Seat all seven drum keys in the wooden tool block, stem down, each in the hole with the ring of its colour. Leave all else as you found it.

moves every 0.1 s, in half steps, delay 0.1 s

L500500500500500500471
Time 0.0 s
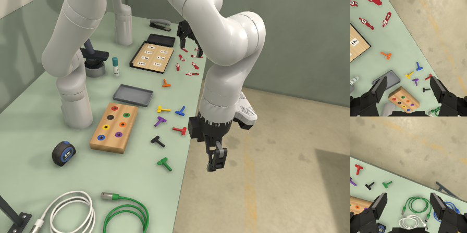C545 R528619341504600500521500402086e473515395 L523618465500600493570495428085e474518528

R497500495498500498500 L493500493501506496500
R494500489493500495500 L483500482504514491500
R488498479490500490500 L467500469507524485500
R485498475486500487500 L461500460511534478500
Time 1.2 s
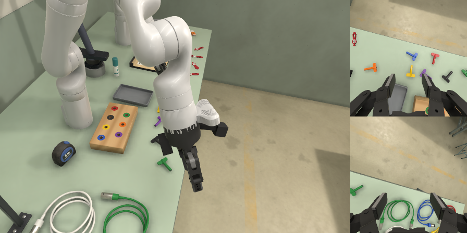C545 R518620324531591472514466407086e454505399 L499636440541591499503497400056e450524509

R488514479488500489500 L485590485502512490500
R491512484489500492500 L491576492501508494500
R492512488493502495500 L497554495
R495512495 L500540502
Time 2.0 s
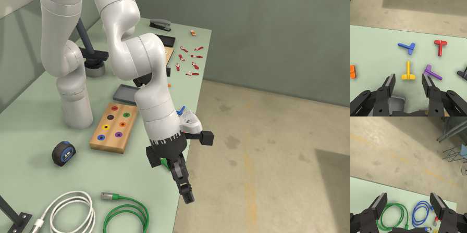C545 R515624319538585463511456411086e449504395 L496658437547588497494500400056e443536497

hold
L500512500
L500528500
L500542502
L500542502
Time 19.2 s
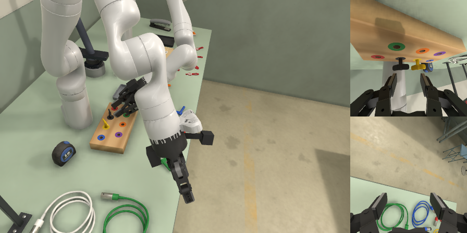C545 R515624319538585463511456411085e449504395 L458653409427562470528487405050e501569501

L541500459489524451500
L544502462489524451500
L543502460489524451500
L545504460489524451500
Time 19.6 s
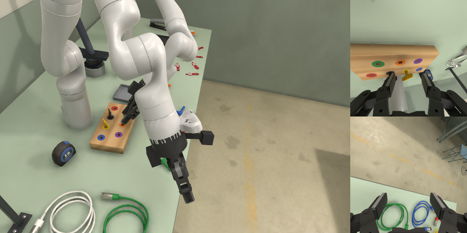C545 R515624319538585463511456411085e449504395 L467653401446580475507475403056e492568495

L543502460487524451500
L545504460487522451500
L545502458489522451500
L543502458489524451500
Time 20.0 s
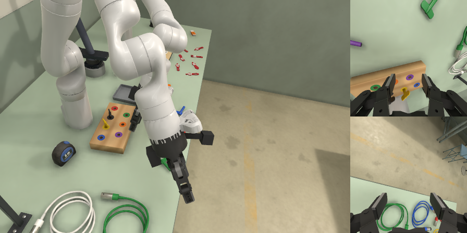C545 R515624319538585463511456411085e449504395 L478653392476594475476469408056e477568487

L545502458487524451500
L545502460487524451500
L545502460487524451500
L545504458487524451500
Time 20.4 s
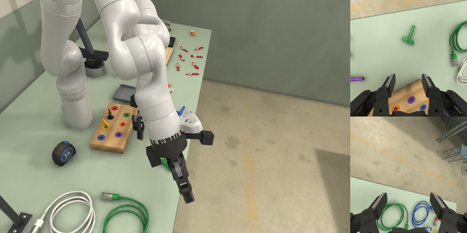C545 R515624319538585463511456411085e449504395 L487654384502595470452474416056e470566485

L545506460489522451500
L540506461489522455500
L534506464490520459500
L530508473493516466500
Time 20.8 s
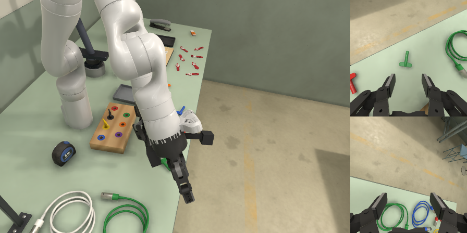C545 R515624319538585463511456411085e449504395 L496654375528587460432488428056e462565483

L518510479493512474500
L515514487495508483500
L505518493498504491500
L502514498
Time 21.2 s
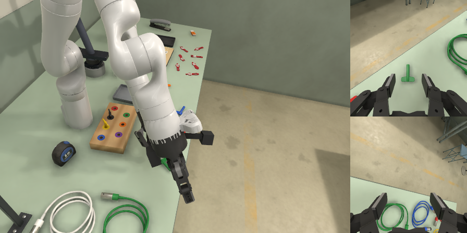C545 R515624319538585463511456411085e449504395 L501656371540579453424499435056e457566481

hold
hold
hold
L500518500
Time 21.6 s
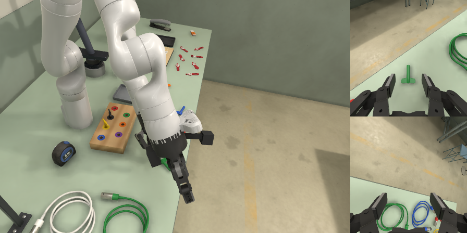C545 R515624319538585463511456411085e449504395 L502658370541578452424500435056e456567481

L502536500
L502548502
L502540500
L498530500
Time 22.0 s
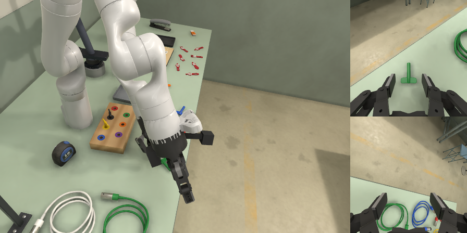C545 R515624319538585463511456411085e449504395 L502664371541578453424500435056e456570480

L498526502e489512494
L500516500
L500508500
L502504500
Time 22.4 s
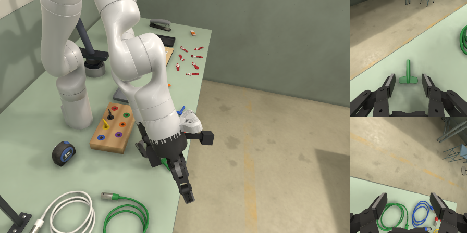C545 R515624319538585463511456411085e449504395 L502670371541578452424500435056e455573478

L500502500500500500477
hold
hold
hold
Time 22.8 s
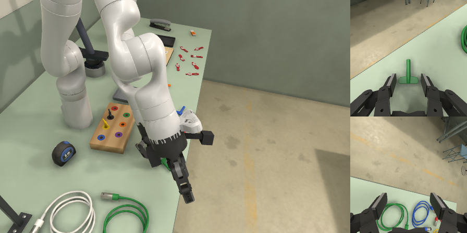C545 R515624319538585463511456411085e449504395 L502670371541578452424500435041e455574478

hold
hold
L500476502500498502500
L497452505501496506500
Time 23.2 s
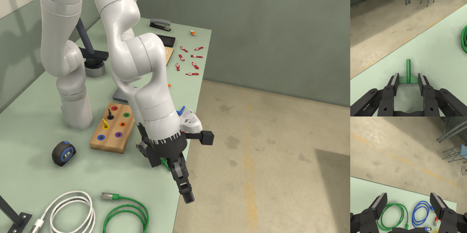C545 R515624319538585463511456411085e449504395 L502670371541578453424500435041e455574478

L491432515503490517500
L482438531509484528500
L471454543511478537500
L466460546512474543500
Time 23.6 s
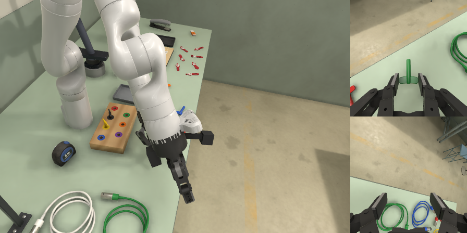C545 R515624319538585463511456411085e449504395 L499657375533585458431491428041e459565482

L464466548511472547500
L465474550513472549500
L464484550513472549500
L464486550513472549500
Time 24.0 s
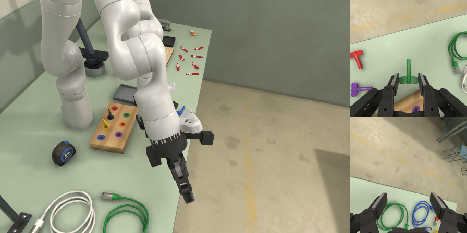C545 R515624319538585463511456411085e449504395 L491650386509595470454477414041e467561486

L463490552513472549500
L463492552513472549500
L462494549513472549500
L464496550513472549500
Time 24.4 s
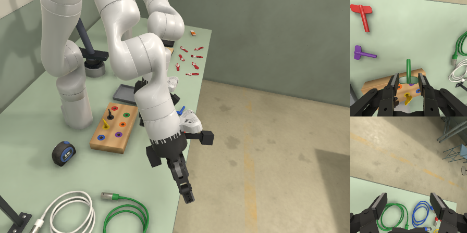C545 R515624319538585463511456411085e449504395 L483647397481595476483473405041e478561490

L464498550513472549500
L464500550513472549500
L464502548511472549500
L466504548511472549500
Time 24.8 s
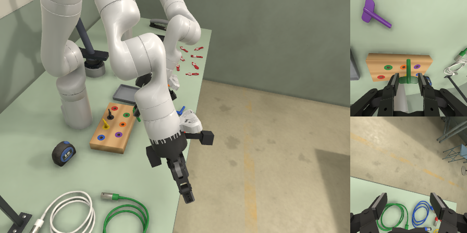C545 R515624319538585463511456411085e449504395 L475647407453585477513480403041e490559498

L469504545511474547500
L469504541510478543500
L473508533507482534500
L481512525505484525500
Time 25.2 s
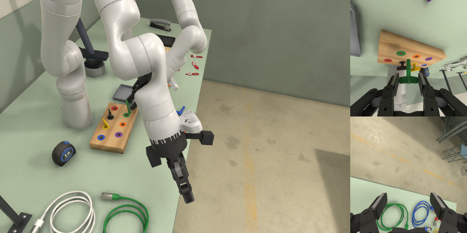C545 R515624319538585463511456411085e449504395 L468648417432567471536496407041e504560509

L489516514503492515500
L496520507501498506500
L500514502
hold
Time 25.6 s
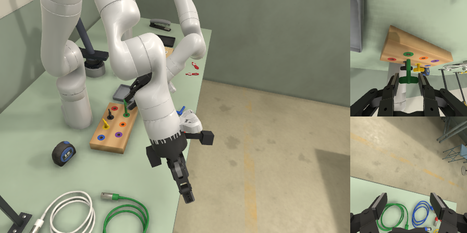C545 R515624319538585463511456411085e449504395 L466651419429563469540500408041e508562511

hold
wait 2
L500504500
L500508500
L498512500e495504493
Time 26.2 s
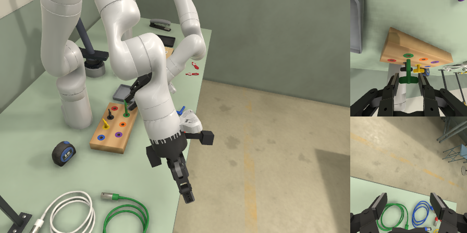C545 R515624319538585463511456411085e449504395 L467651419429563469540500408041e508563511

L500512500
L500510500
L500512500
L500512500
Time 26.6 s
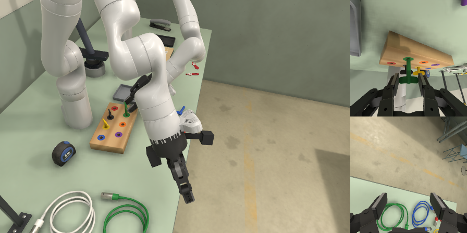C545 R515624319538585463511456411085e449504395 L467654419429563469540500408041e508564510

L500512500
L500510500
L500510500
L500512500
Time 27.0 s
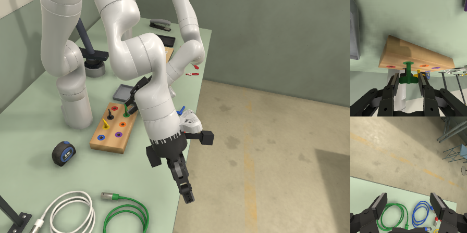C545 R515624319538585463511456411085e449504395 L467657419429563469540500408041e508566509

L500512500
L500510500
L500508500
L500508500
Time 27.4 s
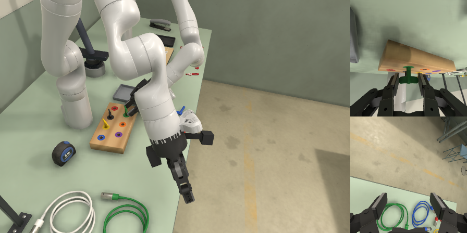C545 R515624319538585463511456411085e449504395 L467659419429563469540500408041e508567509

L500506500
hold
hold
L500500500500500500510
L500500500500500500509
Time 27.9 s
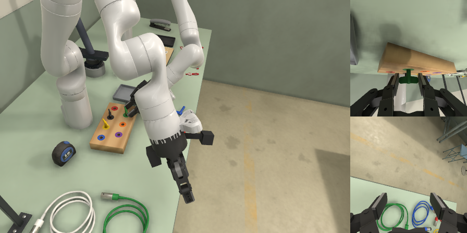C545 R515624319538585463511456411085e449504395 L467660419429563469540500408041e509568509

hold
hold
R500500502500500500471 L500496500
R501500506502504500500 L500478500
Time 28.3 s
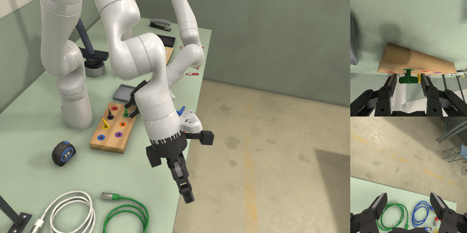C545 R515624319538585463511456411085e449504395 L467660419429563469540500408050e509568509

R502500513504508501500 L502452502
R502500523508512502500 L508426512501496496500
R500500529510516502500 L517414528502494492500
R501500535510518502500 L535418552503490484500
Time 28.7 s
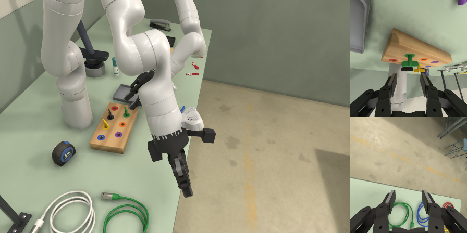C545 R515624323535587464505460408057e451504398 L468648421430564468542499409050e507561512

R500502539511520504500 L548430575504486478506
R502502543513522505500 L556442589505484475500
R501500545516524503500 L558454595505482473500e447388589
R502502549516526503500 L562464600505480473500e440398586
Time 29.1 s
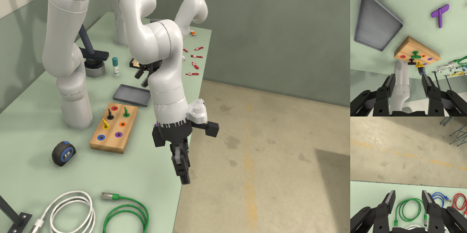C545 R515624332528590468490469405057e454504406 L478633437446576463551494414056e502536529

R500502551515528505500 L564470600505480473500
R501502557517530505500e523508537 L563476602506482471500
R502500560520532504500 L563478602508482471500
R503502566521534506500 L565484603508480471500
